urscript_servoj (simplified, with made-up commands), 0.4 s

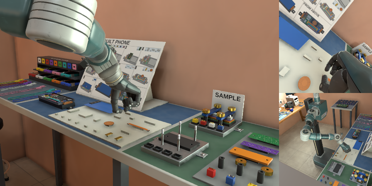R joints 73 68 -95 109 45 -48 58, 541 -268 45, 0 0 -100, 100 2 0, 3, tips 18 33 106, 18 60 108, 7 43 74, -10 40 66, -22 39 60. Torso joints 685. Base. Camera -48 -876 332, 72 65 -25, 68 -74 1
servoj([1.2731, 1.1890, -1.6523, 1.8946, 0.7773, -0.8453, 1.0168])
rq_move(246)
set_thumb([0.018, 0.033, 0.106])
set_index([0.018, 0.060, 0.108])
set_middle([0.007, 0.043, 0.074])
set_ring([-0.010, 0.040, 0.066])
set_little([-0.022, 0.039, 0.060])
set_torso([0.685])
set_base([0.000, 0.000, 0.0000])

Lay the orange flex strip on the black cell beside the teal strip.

servoj([1.2544, 1.2859, -1.6510, 1.7123, 0.9799, -0.6572, 0.7169])
rq_move(245)
set_little([-0.021, 0.039, 0.060])
set_base([0.000, 0.000, 0.0001])
